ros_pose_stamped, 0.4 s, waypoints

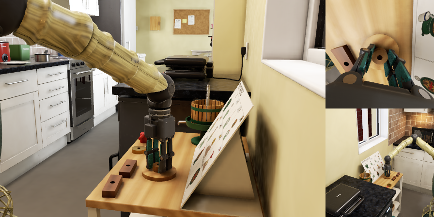R 756 -124 35, 0 -1 -100, 76 -65 1, 36. Camera 759 -982 400, 1 98 -22, 100 0 1
pose: {position: {x: 0.7562, y: -0.1244, z: 0.0347}, orientation: {x: 0.908, y: 0.418, z: -0.001, w: 0.003}}
gripper: {position: 0.0364}

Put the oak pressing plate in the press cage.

pose: {position: {x: 0.7978, y: -0.0591, z: 0.1599}, orientation: {x: 0.908, y: 0.418, z: 0.000, w: 0.004}}
gripper: {position: 0.0281}
